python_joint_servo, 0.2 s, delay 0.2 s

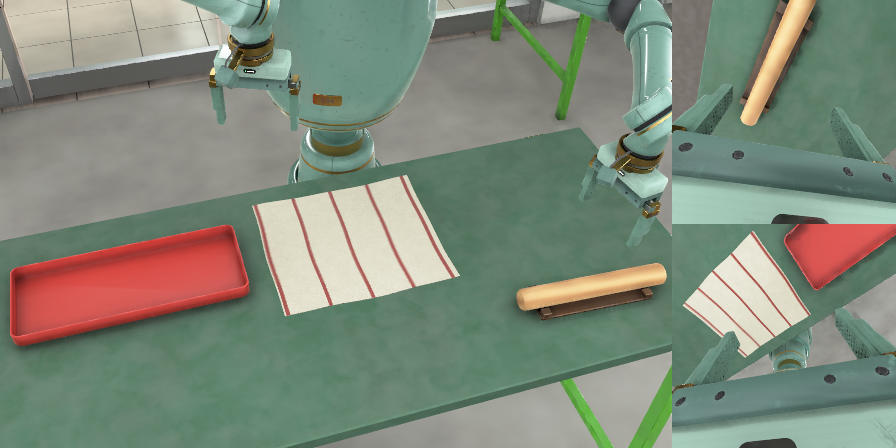R joints 119 23 -103 101 -100 100 -137, 433 -71 340, 0 0 -100, 0 -100 0, 110. L joints 56 79 -56 87 119 -102 -17, 420 525 188, 1 -8 -100, -81 -58 3, 110. Torso joints 380. Base. Camera 1418 193 1104, -70 -10 -70, -14 99 0
right.servo_j([2.071, 0.408, -1.796, 1.763, -1.748, 1.749, -2.391])
right.gripper.move(0.110)
left.servo_j([0.986, 1.373, -0.972, 1.514, 2.081, -1.780, -0.297])
left.gripper.move(0.110)
torso.move(0.380)
base.move(0.000, 0.000, 0.000)

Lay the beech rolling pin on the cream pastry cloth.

right.servo_j([2.072, 0.407, -1.795, 1.763, -1.747, 1.751, -2.391])
left.servo_j([1.136, 1.249, -1.113, 1.465, 2.009, -1.835, -0.428])
